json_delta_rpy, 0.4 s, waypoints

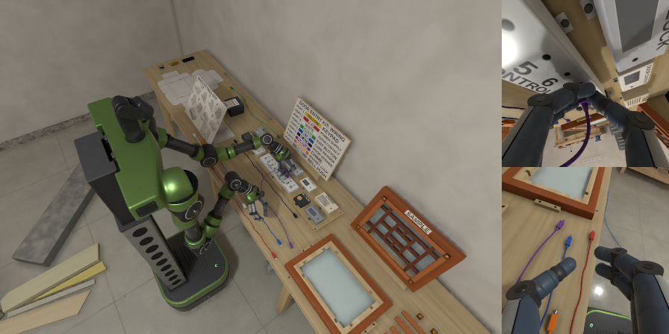R 405 -290 156, 1 -77 -64, -92 -26 30, 22, tips 0 -20 145, 12 19 147, -12 19 147. L 714 -98 69, -7 -63 -78, 84 -45 29, 0, tips 0 10 145, 12 3 142, -12 -14 147. Base. Camera 16 -801 1360, 33 52 -79, 85 -53 0

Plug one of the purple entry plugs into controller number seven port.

{"right": {"position": {"x": 14.0, "y": 65.3, "z": -43.5}, "thumb": {"thumb_x": 0.0, "thumb_y": -0.2, "thumb_z": 0.1}, "index": {"index_x": 0.0, "index_y": 0.1, "index_z": 0.2}, "middle": {"middle_x": 0.0, "middle_y": 0.1, "middle_z": 0.2}}, "left": {"position": {"x": -0.2, "y": 2.2, "z": 1.2}, "rotation": {"roll": -0.2, "pitch": -0.2, "yaw": 0.0}, "grip": 0.14, "thumb": {"thumb_x": 0.0, "thumb_y": 9.3, "thumb_z": 0.5}, "index": {"index_x": 0.0, "index_y": -16.3, "index_z": 2.5}, "middle": {"middle_x": 0.0, "middle_y": -8.0, "middle_z": -1.0}}}
